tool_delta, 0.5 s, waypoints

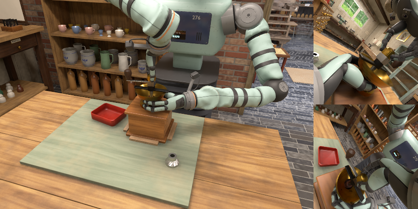R -10 274 639, 1 100 0, -11 0 99, 19, tips 14 23 104, 20 55 105, 5 54 105. L -16 353 638, -93 2 36, 36 0 93, 49, tips 12 -10 105, 16 -69 105, 3 -74 105. Base. Camera 488, 1 51 86, 100 -2 0

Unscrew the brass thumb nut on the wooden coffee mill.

R500502499499501374485t497512497i499493498m500497499 L501500499500500500485t501489499i502505500m498506499 B500500500
